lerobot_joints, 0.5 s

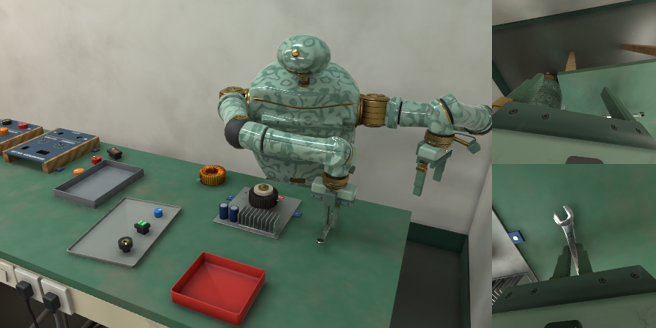R joints 119 -8 -91 66 -121 109 -124, 582 101 36, 0 0 -100, 29 96 0, 13. L joints 125 73 -78 116 -129 136 -134, 500 359 134, 1 -1 -100, 79 -61 1, 110. Torso joints 72. Base. Camera 1553 11 694, -88 -13 -45, -15 99 0
{"right_j1.pos": 118.7, "right_j2.pos": -8.1, "right_j3.pos": -91.1, "right_j4.pos": 66.2, "right_j5.pos": -121.3, "right_j6.pos": 109.4, "right_j7.pos": -124.1, "right_grip.pos": 12, "left_j1.pos": 124.9, "left_j2.pos": 73.4, "left_j3.pos": -78.3, "left_j4.pos": 116.1, "left_j5.pos": -128.7, "left_j6.pos": 136.0, "left_j7.pos": -134.0, "left_grip.pos": 100, "t1.pos": 71.7, "forward.pos": 0.0, "left.pos": 0.0, "turn_left.pos": 0.0}

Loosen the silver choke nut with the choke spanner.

{"right_j1.pos": 124.5, "right_j2.pos": -2.3, "right_j3.pos": -83.8, "right_j4.pos": 76.8, "right_j5.pos": -123.4, "right_j6.pos": 121.2, "right_j7.pos": -87.6, "right_grip.pos": 0, "left_j1.pos": 124.7, "left_j2.pos": 73.4, "left_j3.pos": -78.4, "left_j4.pos": 116.0, "left_j5.pos": -128.8, "left_j6.pos": 135.9, "left_j7.pos": -134.0, "left_grip.pos": 100, "t1.pos": 72.3, "forward.pos": -0.1, "left.pos": 0.0, "turn_left.pos": 0.0}
